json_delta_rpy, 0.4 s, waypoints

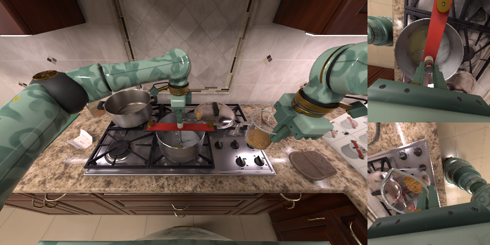R 342 -275 303, 10 0 -99, -99 -1 -10, 4. L 492 17 246, 0 0 -100, 100 -3 0, 21. Base. Head 0 45. Camera 113 -1 593, 71 0 -71, 0 -100 0

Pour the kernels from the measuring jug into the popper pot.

{"right": {"position": {"x": -0.2, "y": 0.4, "z": 2.0}, "rotation": {"roll": 0.0, "pitch": -0.6, "yaw": 0.0}, "grip": 0.00}, "left": {"position": {"x": -0.5, "y": -0.1, "z": -3.6}, "grip": 0.00}}
